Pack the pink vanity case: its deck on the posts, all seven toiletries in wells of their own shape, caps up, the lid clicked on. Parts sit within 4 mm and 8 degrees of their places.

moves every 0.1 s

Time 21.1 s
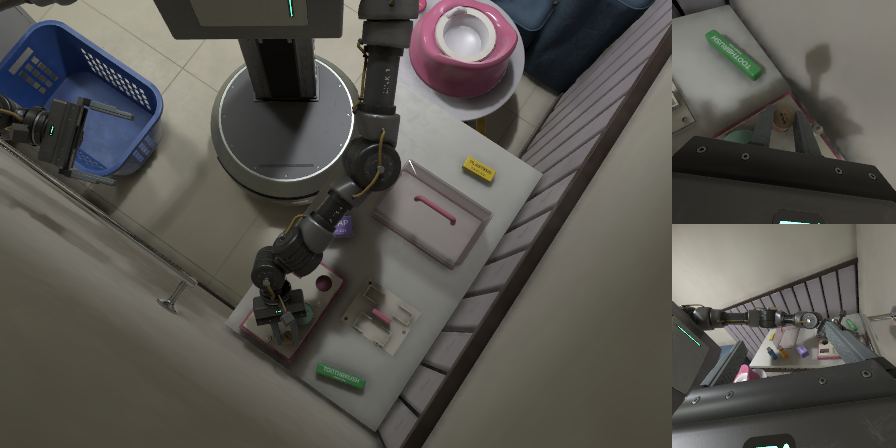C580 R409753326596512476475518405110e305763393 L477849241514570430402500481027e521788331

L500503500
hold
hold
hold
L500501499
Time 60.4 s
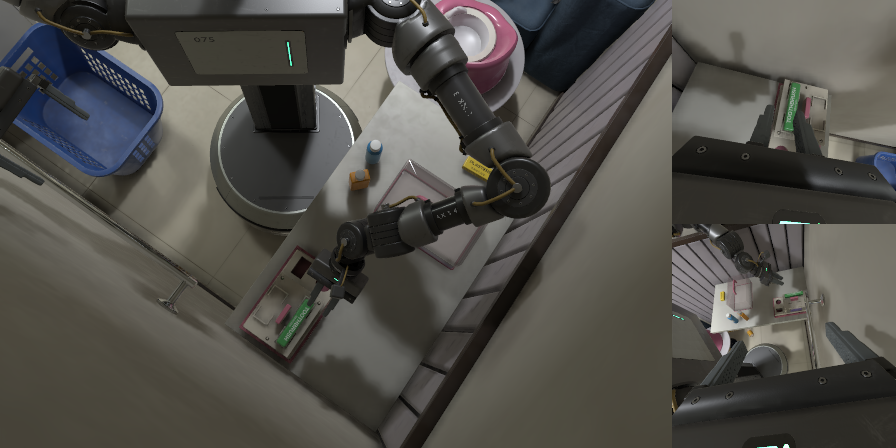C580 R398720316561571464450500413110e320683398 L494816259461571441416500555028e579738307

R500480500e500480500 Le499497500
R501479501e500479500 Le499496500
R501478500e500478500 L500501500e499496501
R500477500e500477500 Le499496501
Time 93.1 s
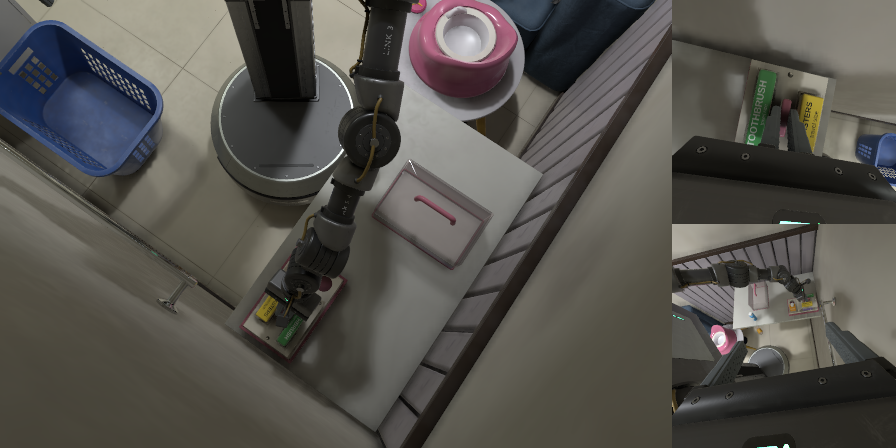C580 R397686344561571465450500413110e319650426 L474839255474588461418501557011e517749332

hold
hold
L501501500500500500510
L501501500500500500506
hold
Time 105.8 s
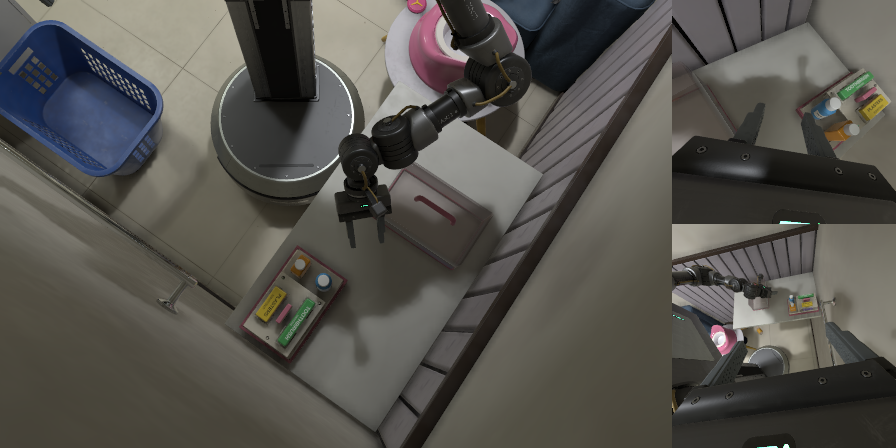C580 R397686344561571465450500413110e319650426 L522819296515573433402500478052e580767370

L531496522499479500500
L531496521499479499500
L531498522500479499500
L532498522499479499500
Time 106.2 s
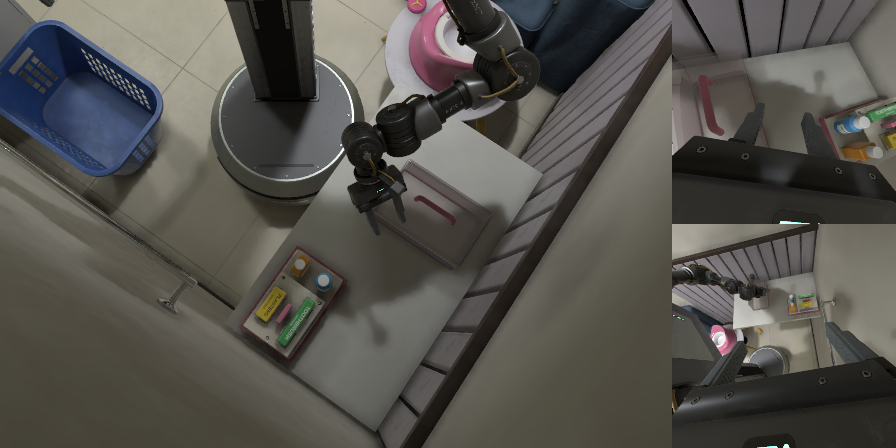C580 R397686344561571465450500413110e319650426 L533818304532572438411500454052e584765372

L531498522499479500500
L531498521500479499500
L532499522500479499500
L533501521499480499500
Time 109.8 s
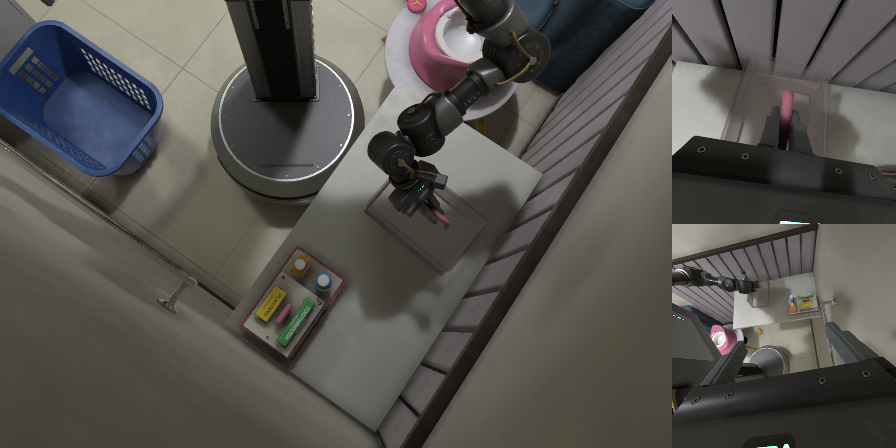C580 R397686344561571465450500413110e319650426 L560820309554571455436500423013e589766381

L466477477500519500500e495498488
L464480476499520500500e491502490
L464480476499520500500
L464482477500519500500
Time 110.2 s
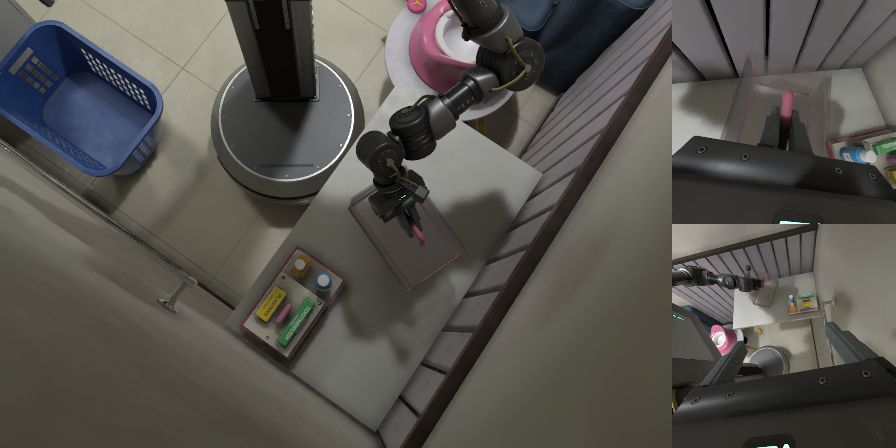C580 R397686344561571465450500413110e319650426 L544811298538571440416500446013e586766377

L462483478500519500500
L461484477500519500500
L462485477500520500500
L461486478500520500500
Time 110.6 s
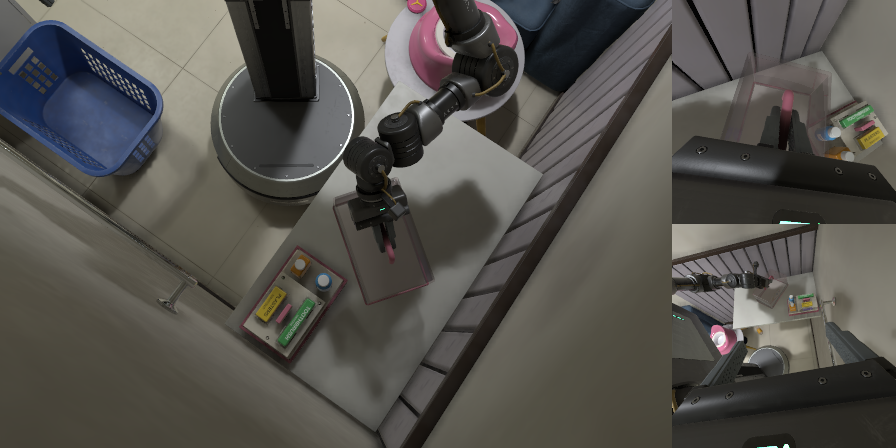C580 R397686344561571465450500413110e319650426 L529805289521571433404501471013e577774377

L462485478499519500500
L461485477499519500500
L462487478500519500500
L461488478500519500500e440522499
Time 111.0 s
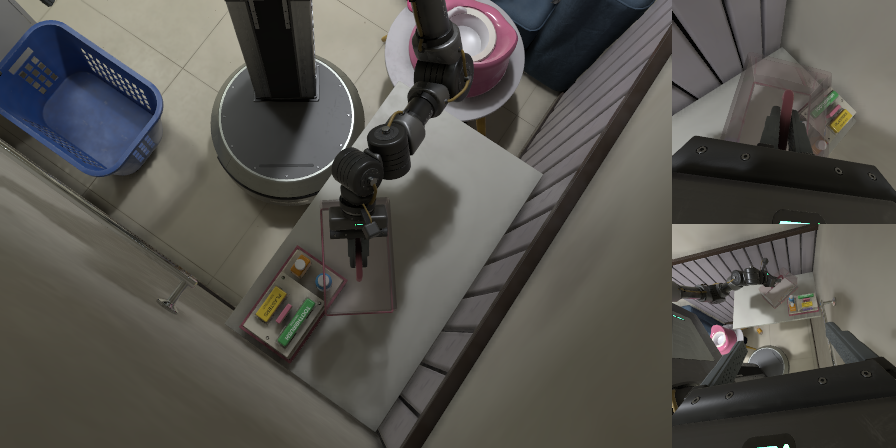C580 R397686344561571465450500413110e319650426 L513800280502571430400501498013e558784377

L461489478500519501500e441514493
L461489478499519501500e446505486
L461490479500519500500e453497480
L461491479500520500500e459492476
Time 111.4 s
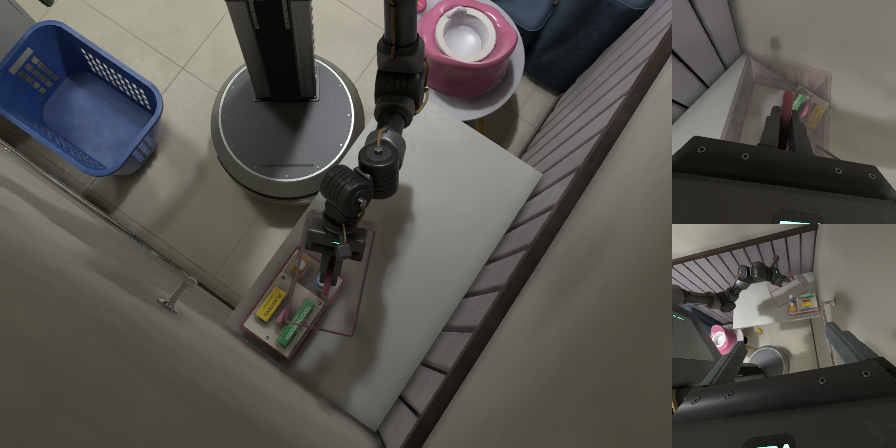C580 R397686344561571465450500413110e319650426 L499796272485571431402500521013e536787372

L460493478500520500500e467487473
L460496479500519500500e476484472
L461501480500518500500e485483473
L465509481500516500500e493484477
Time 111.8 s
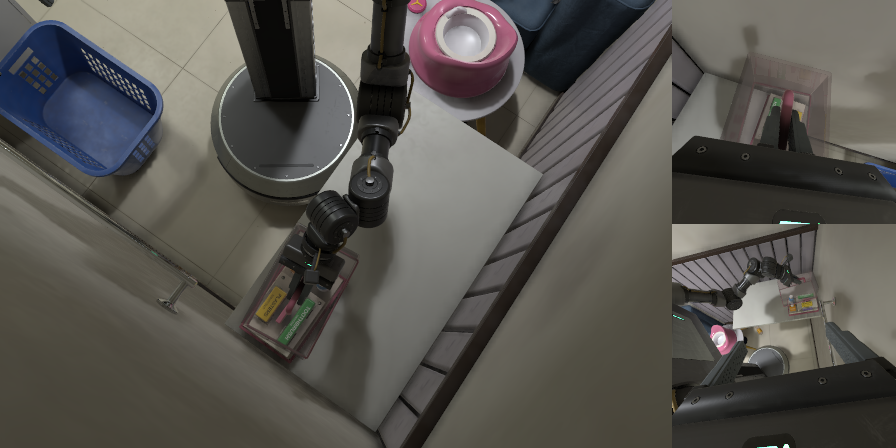C580 R397686344561571465450500413110e319650426 L481795262465571438413500549013e526781361

L474517486500511500500e501488484
L486521492500506500500e510493491
L496518497e513497496
L501510500
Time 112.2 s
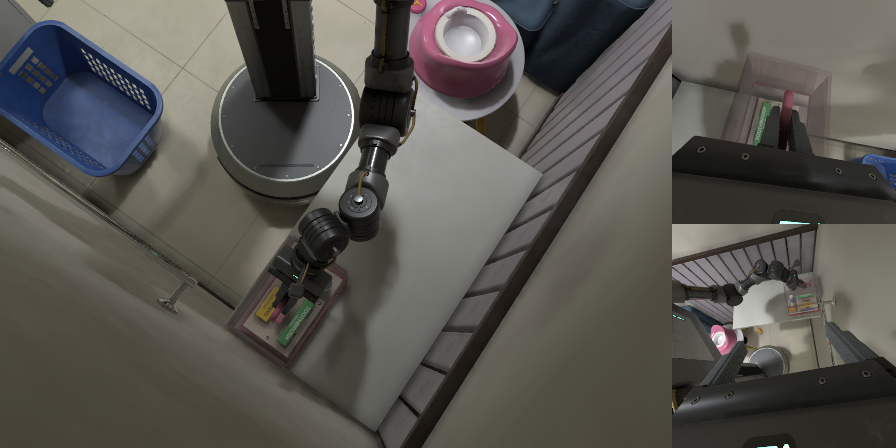C580 R397686344561571465450500413110e319650426 L476803258460571441417500556013e528778356

hold
hold
L500499500
L500501500
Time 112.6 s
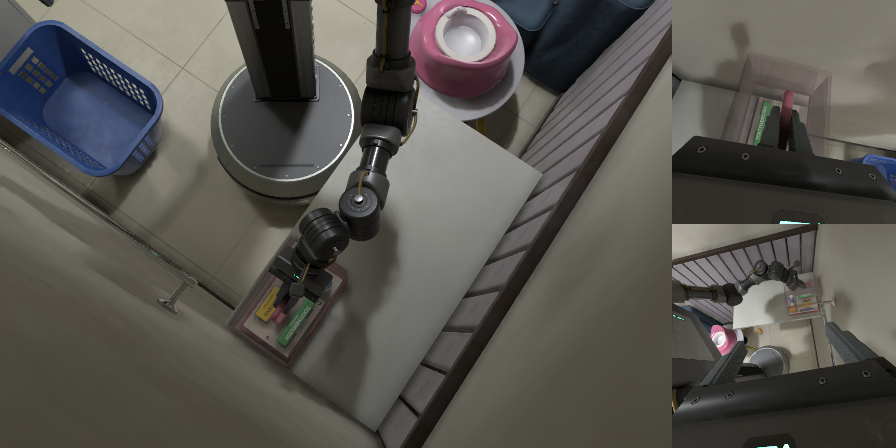C580 R397686344561571465450500413110e319650426 L476803258461571441417500556013e529778356

L500508500500501500500
L500517501
L500526501e510501502
L500530501e511501502
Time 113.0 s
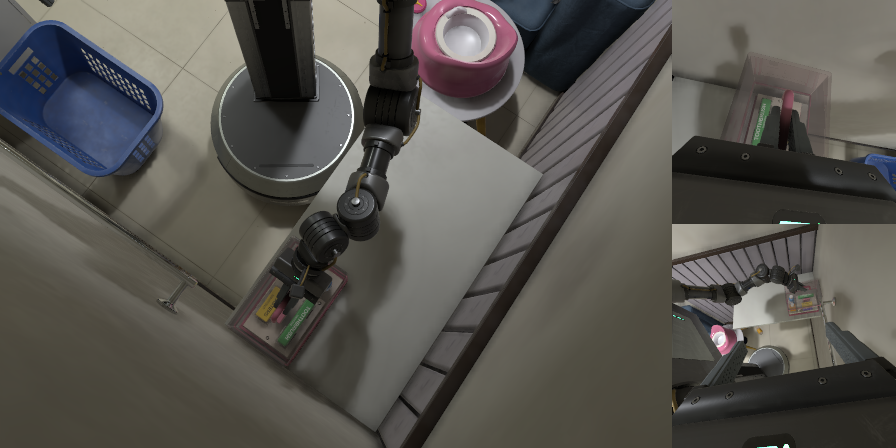C580 R397686344561571465450500413110e319650426 L476811258460571442418500557013e531778357

L501532500e510500501
L501532501e509499499
L501527500e506498499
L500519501e502499499
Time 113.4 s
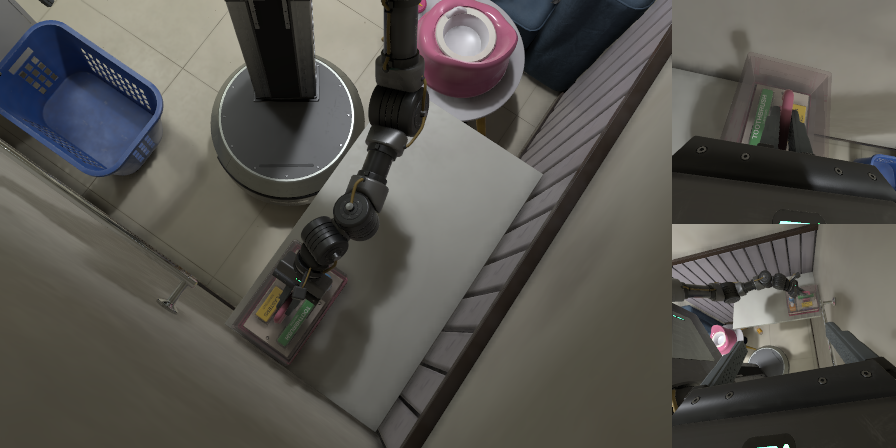C580 R397686344561571465450500413110e319650426 L476823258460571442418500557013e534778357

L500512501e501499499
L501509501e503499498
L501506500e503498497
L500505500e503498497
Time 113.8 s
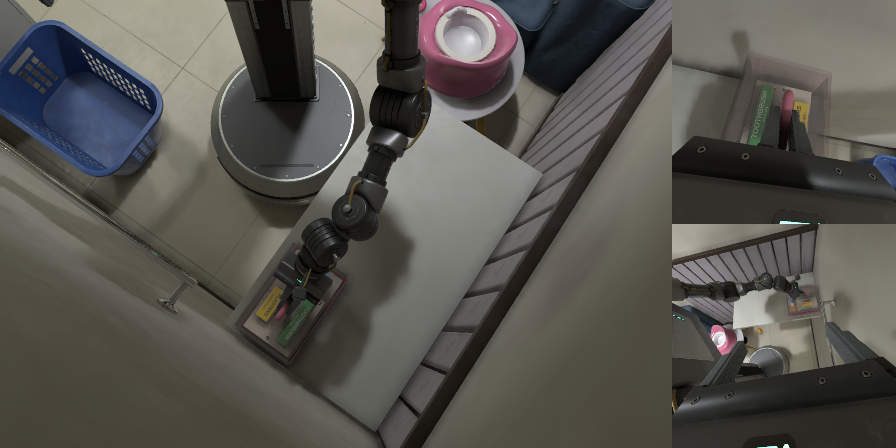C580 R397686344561571465450500413110e319650426 L476827258460571442418500557013e535777356

L500505500
L500506500
L500506500
L499508500
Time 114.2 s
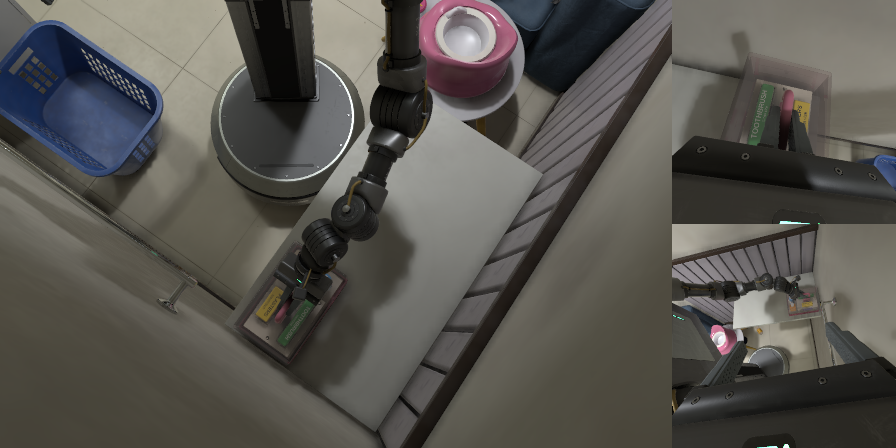C580 R397686345561570464450500413110e319650426 L476827258460570441418500557013e535777355

L499511499
L499514499
L499515499
L499514500
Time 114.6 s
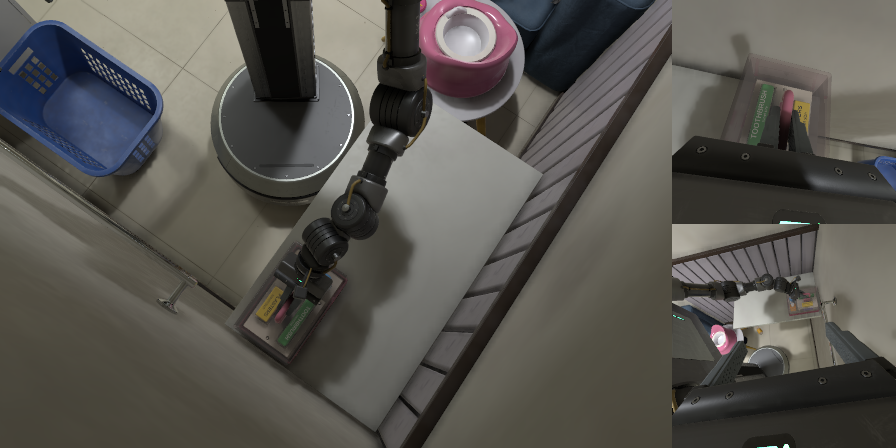C580 R397686346561570464450499413110e319650426 L476828258460569440418501557013e535777355

L500508500
L500503501
L500501501
hold
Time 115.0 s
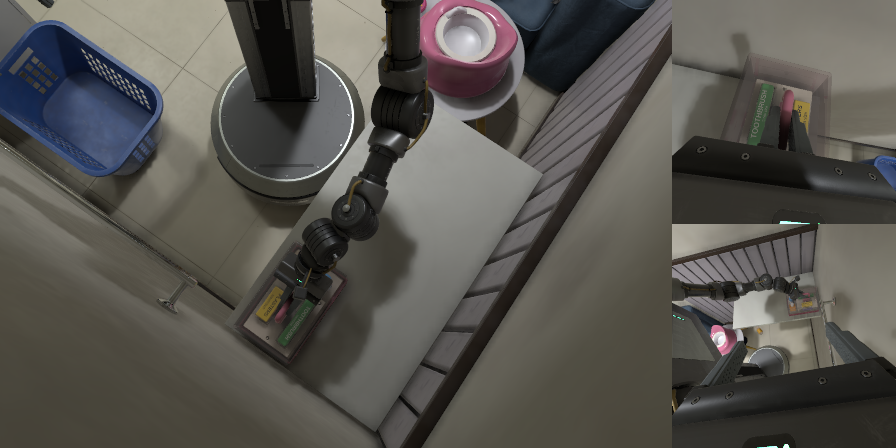C580 R397686344561571465450500413110e319650426 L476828258460570441418500557013e536778356

hold
hold
hold
L500501500501500500532
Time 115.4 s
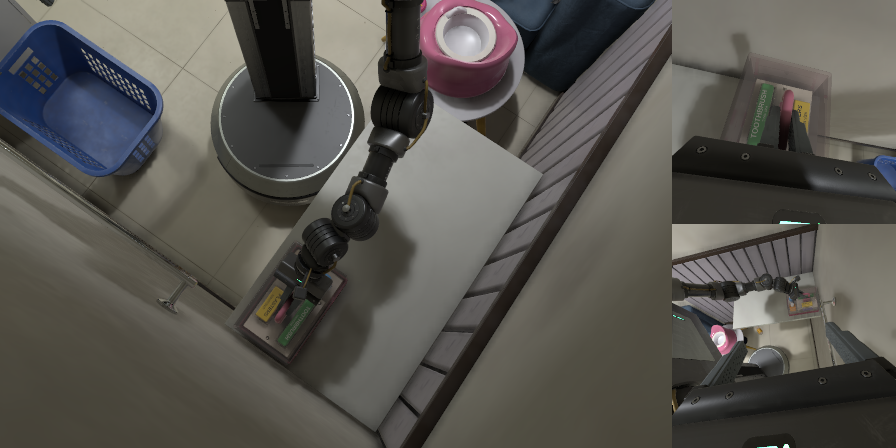C580 R397686344561571465450500413110e319650426 L476828258460570441418500557013e536777356

hold
hold
L500501500
hold
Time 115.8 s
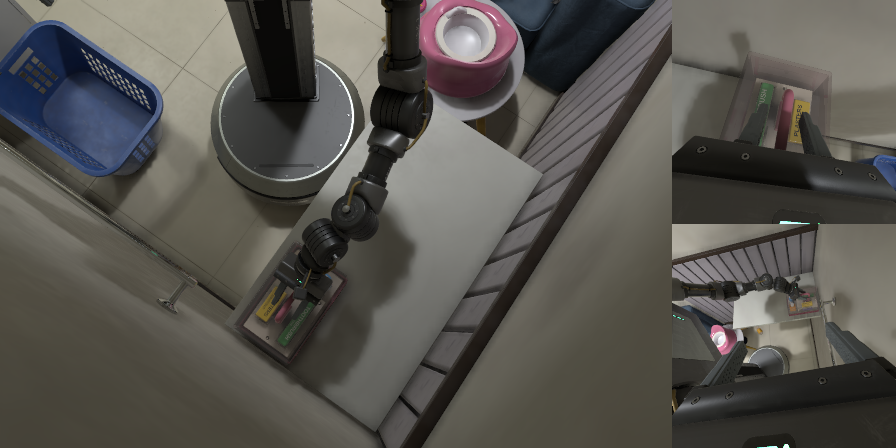C580 R397686344561571465450500413110e319650426 L476828258460570442418500557045e535777356

hold
L501494502
L503484505
L505473508
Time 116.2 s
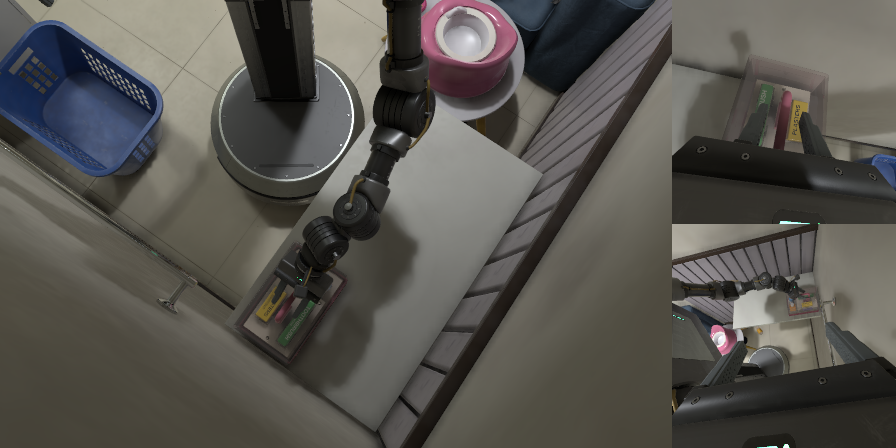C580 R397686344561571465450500413110e319650426 L476824260460571442418500557045e537777356

L508465510
L510461515e512503507
L512460521e512505509
L513462527e512505511
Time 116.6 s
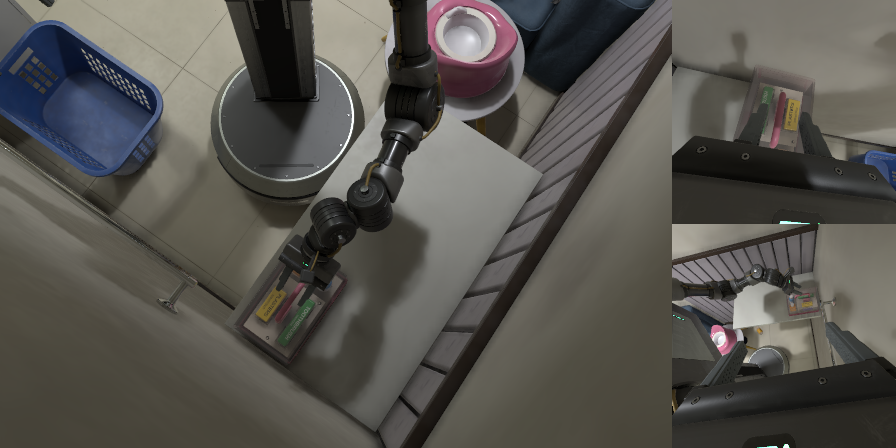C580 R397686344561571465450500413110e319650426 L480809266460570441417500556045e542779359

L513467531e512505511
L512478530e510505511
L511490527e509507512
L508498518e507505510
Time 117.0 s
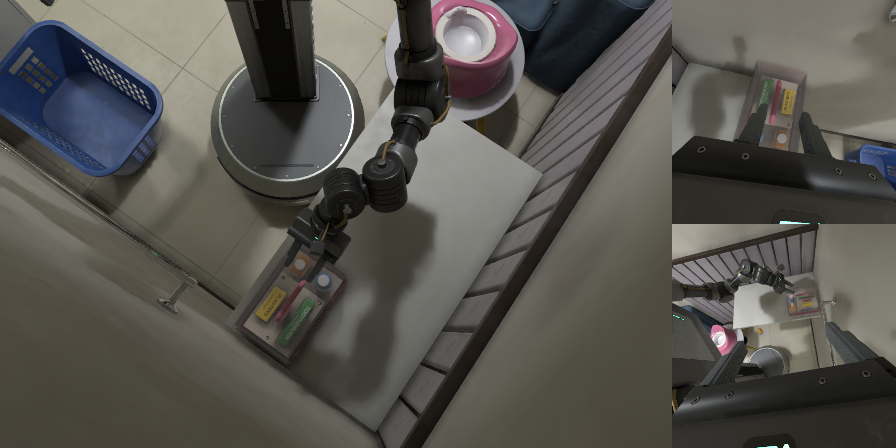C580 R397686344561571465450500413110e319650426 L485801278460570441417500556045e547781364

L504501509
hold
hold
hold
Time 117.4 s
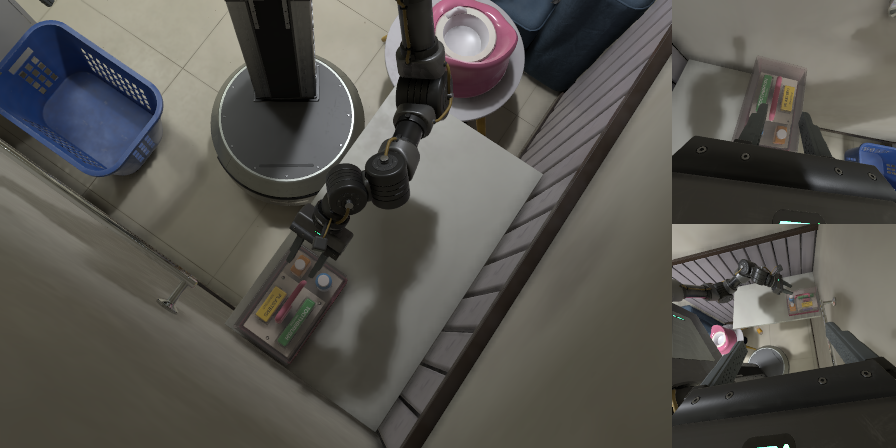C580 R397686344561571465450500413110e319650426 L485801279460571442418500557045e548782365

hold
L500500501
hold
hold
hold
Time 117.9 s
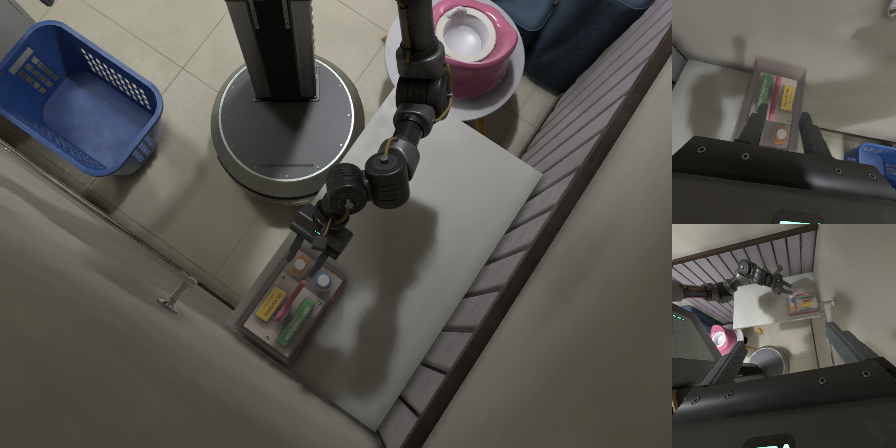C580 R397686344561571465450500413110e319650426 L485801279460571442418500557045e548782365

hold
hold
hold
hold
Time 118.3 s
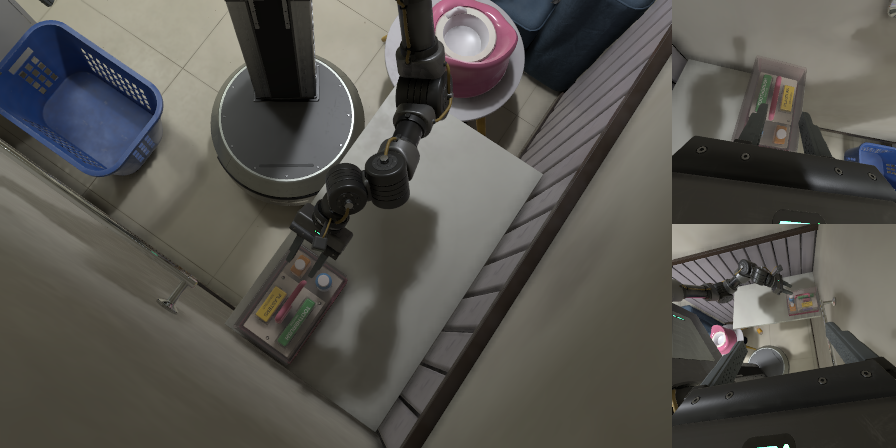C580 R397686344561571465450500413110e319650426 L485801279460571442418500557045e548782365

done
